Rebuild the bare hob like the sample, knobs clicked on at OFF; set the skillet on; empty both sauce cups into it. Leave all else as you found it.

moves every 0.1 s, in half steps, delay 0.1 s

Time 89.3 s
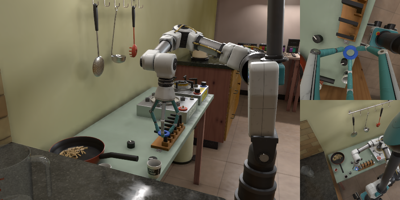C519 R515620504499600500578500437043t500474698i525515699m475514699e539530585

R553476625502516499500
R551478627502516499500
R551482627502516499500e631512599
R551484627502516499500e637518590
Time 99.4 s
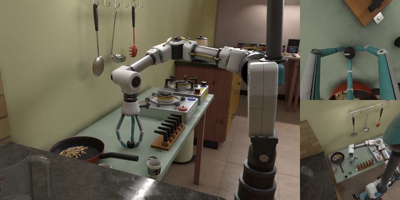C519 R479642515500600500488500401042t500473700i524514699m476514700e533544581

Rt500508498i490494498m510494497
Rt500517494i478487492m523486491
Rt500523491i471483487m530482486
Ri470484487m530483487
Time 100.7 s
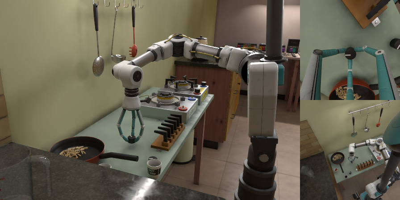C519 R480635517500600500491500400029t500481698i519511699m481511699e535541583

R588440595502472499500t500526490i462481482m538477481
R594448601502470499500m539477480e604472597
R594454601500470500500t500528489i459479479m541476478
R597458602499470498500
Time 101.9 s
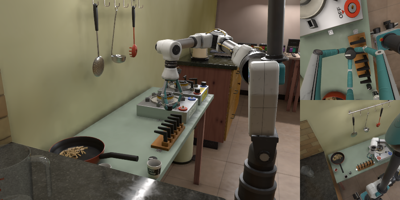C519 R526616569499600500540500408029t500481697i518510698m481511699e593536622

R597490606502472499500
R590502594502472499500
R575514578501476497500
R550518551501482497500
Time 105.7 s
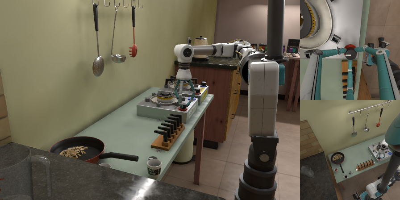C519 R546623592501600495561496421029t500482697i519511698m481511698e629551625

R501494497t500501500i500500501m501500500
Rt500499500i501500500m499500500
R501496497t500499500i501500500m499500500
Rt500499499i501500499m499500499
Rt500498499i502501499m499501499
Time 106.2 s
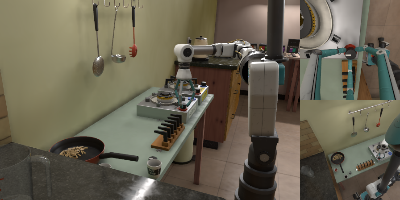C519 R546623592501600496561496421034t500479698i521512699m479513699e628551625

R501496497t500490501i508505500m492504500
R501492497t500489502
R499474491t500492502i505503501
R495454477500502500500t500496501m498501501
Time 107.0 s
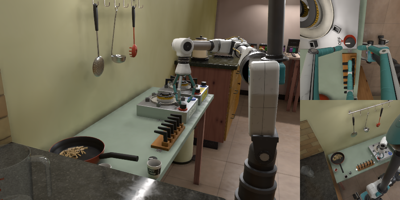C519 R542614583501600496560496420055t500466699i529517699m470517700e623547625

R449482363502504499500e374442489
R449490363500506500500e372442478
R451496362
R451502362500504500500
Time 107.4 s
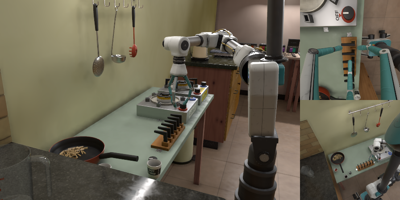C519 R534611561501600498557498418055t500466699i529517699m470517700e601537623

R449508363500504500500
R448510365501504502500e363468439
R451516365501506502500e366474430
R451518365e371476419
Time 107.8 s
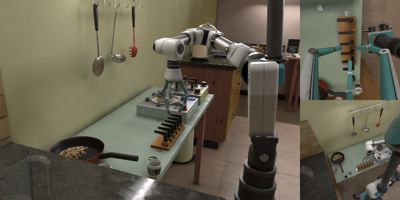C519 R525612539501600498556498417055t500466699i529517699m470517700e576530615

R452522364499504503500
R451528365499504503500
R450530368501504502500
R452534367500504500500
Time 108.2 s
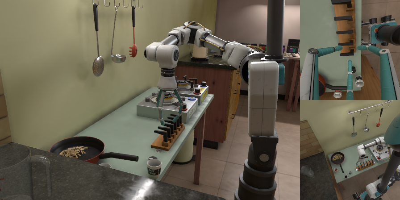C519 R516616517500600499553499415055t500466699i529517699m470517700e553526599

R454540370500504500500
R453548373499506503500e414522389
R454558377499506503500e421530386
R459564386e432536392
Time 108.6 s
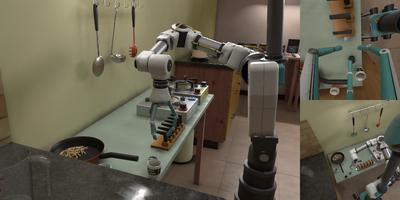C519 R508623496501600500551500414055t500466699i529517699m470517700e536528580

R467568409501504502500
R479564438
R490544466
R497522485
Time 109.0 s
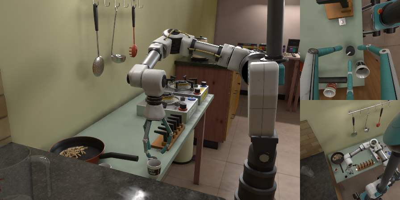C519 R503635482500600501549501413055t500466699i529517699m470517700e526534564

hold
hold
hold
R499510498t500502501i498499501m503498500
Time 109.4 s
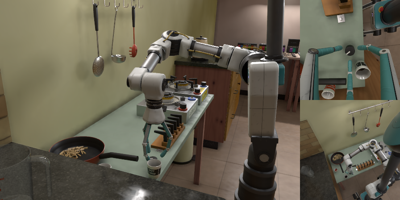C519 R503636481500600500549500413055t500466699i529517699m470517700e525536562

R499520498t500504501i496498501m505497500
R499530498t500505500
R501530497t500505499i495497499m505497499
R502522496t500513497i485491496m515491496
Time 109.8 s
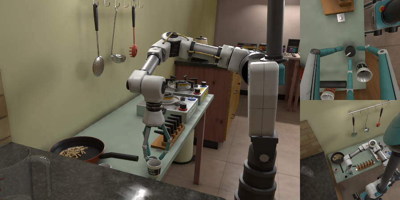C519 R502640481500600500549500413046t500471700i526515700m475514700e524537562

R503512498t500501500i499500500m500501500
Rm495503501
Rt500495501i505503501
hold
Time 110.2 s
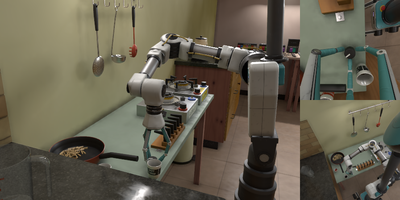C519 R502642481500600500549500413041t500473699i523514699m477514699e524539561

Ri501500500
Rt500506500i495497500m504497500
R501498497t500511500i490495500m509495500
Rt500508498i490494498m510495498
Rt500518494i477486491m524486491
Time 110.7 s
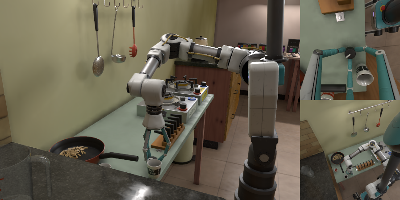C519 R502642481500600500549500413032t500478700i520512700m480512700e524539561

Rt500529488i462478481m538478481
Rt500531487i459477479m540476479
hold
hold
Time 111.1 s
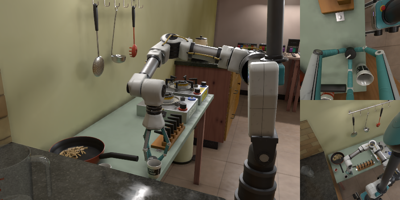C519 R502642481500600500549500413028t500481697i518511699m482511699e524539561

R501496497t500528489i460476479
R501490497m540476479
R502474499498502501500
R504452502
R511430521500506500500
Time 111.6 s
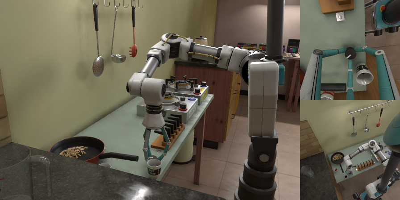C519 R502641481500600500549500413028t500481697i518511699m482511699e524538561

R524414551500508500500
R535412583500512500500
R545418606500514500500
R550430618501514497500e580458612
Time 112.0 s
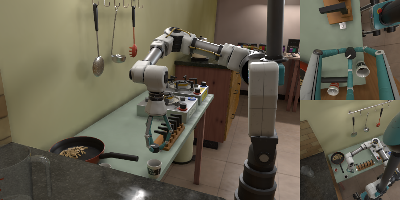C519 R505629487499600500545500411028t500481697i518511699m482511699e529531570

R553438623501514497500
R555448624501514497500
R553452625502514499500
R554458627502514499500i459477478m540475479
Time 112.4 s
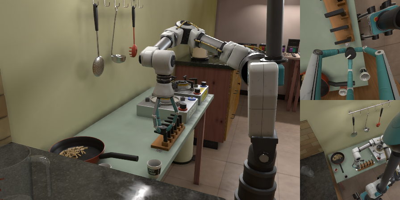C519 R513618508499600499538499407028t500481697i518511699m482511699e544525589

R555460629502514499500e627502604
R556464630502514499500e636506595
R556466630502514499500
R558472629502514499500
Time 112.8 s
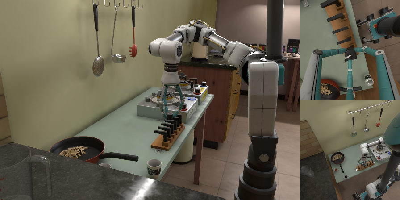C519 R522611530499600499530499405028t500481697i518511699m481511699e565524607

R555474629502514499500
R556476630502514499500
R556478630502514499500e652544547
R557480632502514499500
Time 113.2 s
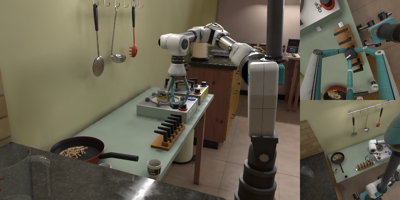C519 R531607552499600499523499403028t500481697i518511699m481511699e589529619

R557482632502512499500
R556486633502512499500t500527490m541476479
R556490633502514499500
R556492633503514501500
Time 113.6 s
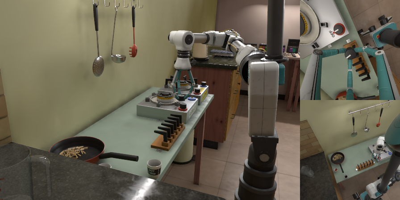C519 R541604574499600499515499401028t500481697i518511699m481511699e614539625

R557496632504514499500
R557498632503514498500
R556502633503514498500
R556508633502514499500
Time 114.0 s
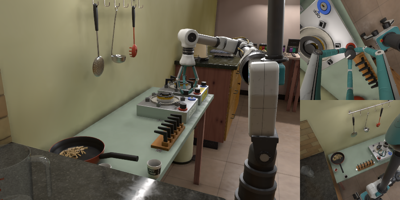C519 R550604597499600500507500400028t500481697i518511699m481511699e633549624

R557514632503514501500
R556526630502514499500e562548479
R555536629502514499500m542477478e551544479
R546548611502514499500
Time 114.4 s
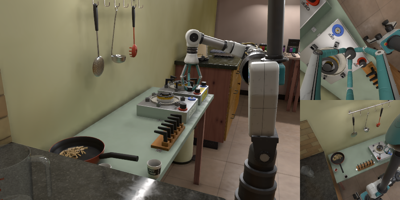C519 R559606619499600500499500400028t500481697i518511699m481511699e645557621

R533554581503512501500
R523550547
R510532520
hold
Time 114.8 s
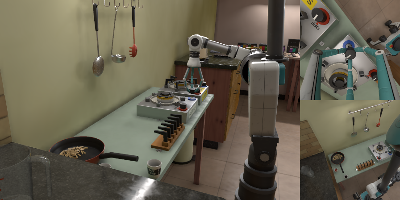C519 R565615635500600500492500400028t500481697i518511699m482511699e651562618

hold
R501496497
hold
hold
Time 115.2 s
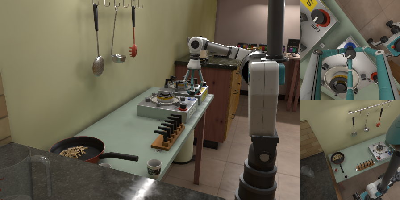C519 R565617636500600500492500400028t500481697i518511699m482511699e651562618

hold
hold
R499496496
hold
hold
Rt500526491i459477478m541476478
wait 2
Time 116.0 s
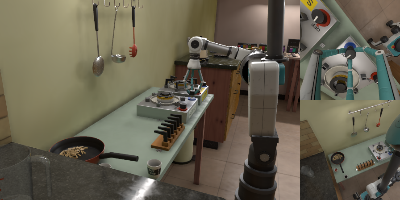C519 R565617636500600501492500400028t500481697i518511699m482511699e651562618

R503502501496502501500
R504508502490502499500
R505512504488502500500
R504514502488500500500
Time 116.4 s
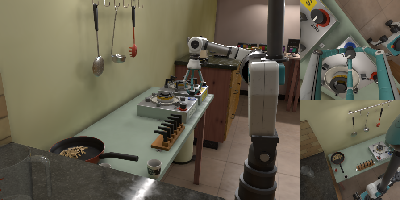C519 R565617636500600498491498400028t500481698i518511698m482511698e651562618

R503516501
R503516498
hold
R501504497
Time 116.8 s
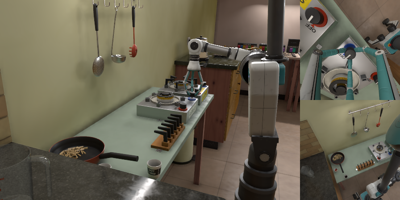C519 R566620637499600493491493401028t500481698i518511698m482511698e651562618

hold
hold
hold
hold
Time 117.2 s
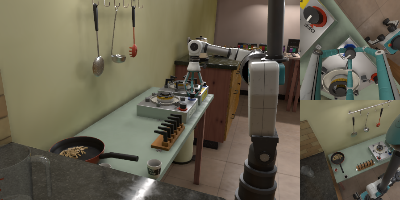C519 R566621637499600493491493401028t500481698i518511698m482511698e651562618

R502504496
R502512496
R502520496500498500500
R501522497
R502526499
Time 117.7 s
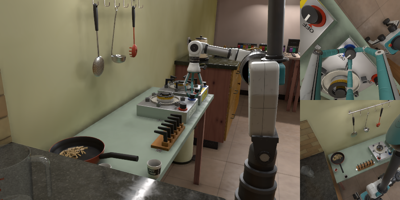C519 R566623637499600493492493401028t500481698i518511698m482510698e652562618

R502532499
Rt500531488i461478481m539478481
hold
hold
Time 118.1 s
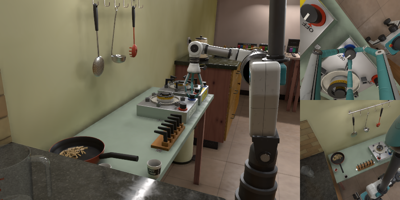C519 R566624637499600494492494400028t500481697i518510698m482510698e652562618

R502528499
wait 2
R503518498e505510497
R503510498e503510498
R503500498
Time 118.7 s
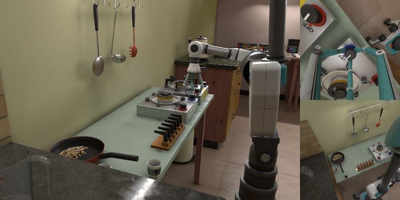C519 R566624637499600494492494401028t500481697i518511698m482511698e652562618

R503494498
R502492496
hold
hold
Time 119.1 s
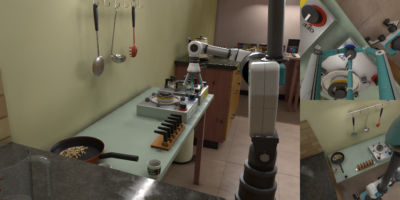C519 R566623637499600493492493401028t500482697i518511698m481511698e651563618

hold
Rt500515495i479487492m521488492
R501492497t500501500i500500501m501500500
Rt500499500i501501500m499500500
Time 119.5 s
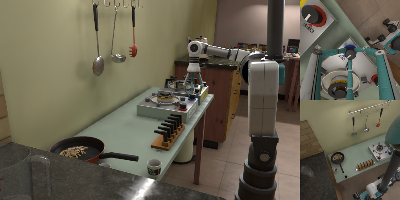C519 R566623637499600493492493401029t500481697i518511698m481511699e652563618

Rt500499500i501501500m499500500
Rt500499499i501501499m499500499
Rt500498499i501501499m499501499
Rt500490501i508504500m492505500
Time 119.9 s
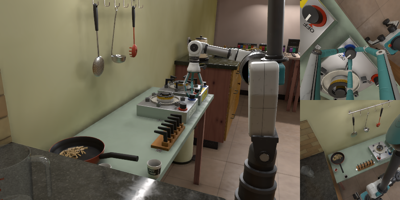C519 R566623637499600493492493401034t500478697i520513699m479513699e651563618

Rt500485502i511505501m490506501
Rt500489502
R502494496t500502501i498498500m503498500
R502476496t500511501i490494500m510494500
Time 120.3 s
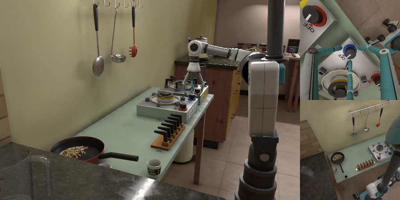C519 R566622637499600493492493401058t500464699i530518699m469518699e651563618

R500454493t500511500i490494500m510494500
R490434470502502499500t500503499i496498499m504497499
R476428441502508499500t500514496i483490495m517490495
R464442409502512496500t500500501i499500500m501500500
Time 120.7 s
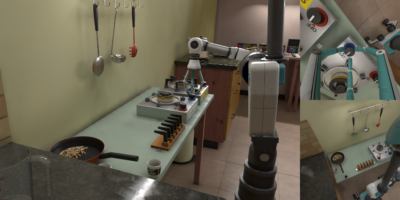C519 R565617636499600493492493401036t500475699i521512699m479512699e651562618

R456460388502514496500t500510498i487492496m513493496
R453480376502514496500t500496502i506504503m494503503
R450490372501516497500
R449498371501516497500t500495502
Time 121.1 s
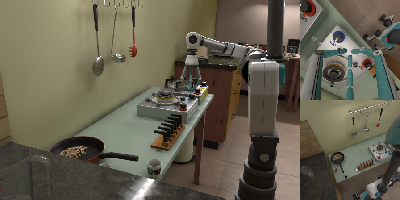C519 R559609620501600495485496401014t500484698i510506697m489506697e645557621

R448502372501516497500
R449506371501516497500i501500500
R450510372501516497500
R450516372501516497500
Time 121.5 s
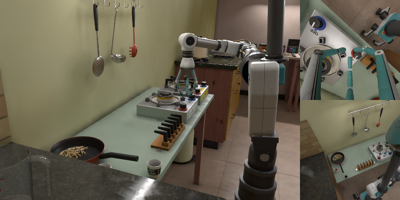C519 R550610599502600497476497403029t500479700i518511700m482510700e633551624

R450522375501516497500
R450530375501516497500
R454536382501516497500
R463540402502514499500
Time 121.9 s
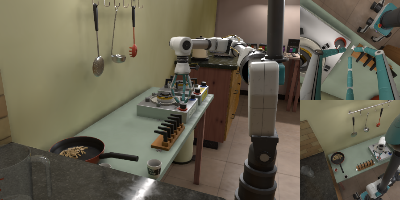C519 R542613579504600497467499406029t500479700i518511700m482510700e615544625

R473542429502510499500
R486530459500506500500
hold
hold
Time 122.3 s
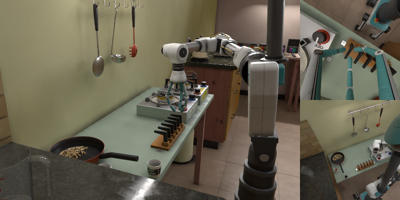C519 R536620565505600498461501408029t500479700i518511700m482510700e600542624

hold
hold
R502514499
R502528499
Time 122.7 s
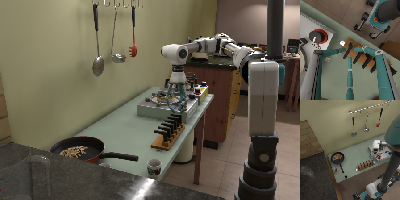C519 R536621565505600498460500408029t500479700i518511700m482510700e599542624

R503542498
R502542496
R502530496
R502514496
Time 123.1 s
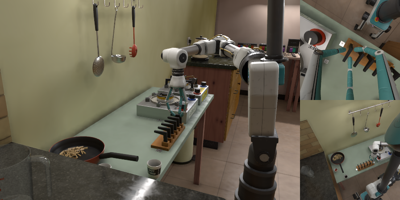C519 R536626565505600498460500408029t500479700i518511700m482510700e599545624

hold
hold
hold
Rt500511500i491495500m509495500
